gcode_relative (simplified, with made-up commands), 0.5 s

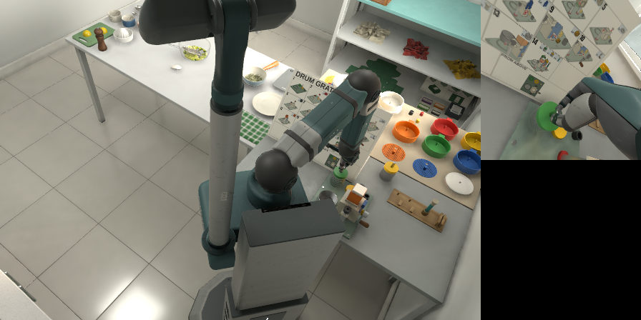R 333 -443 969, -4 10 -99, 48 -87 -10, 1, tips 16 36 124, 16 59 125, 7 45 62. Base. Camera -472 267 2150, 60 -19 -78, -21 -98 7

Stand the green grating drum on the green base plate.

G91 G1 X1.0 Y0.2 Z-3.5 A0.5 B0.1 C-0.5 S0.0
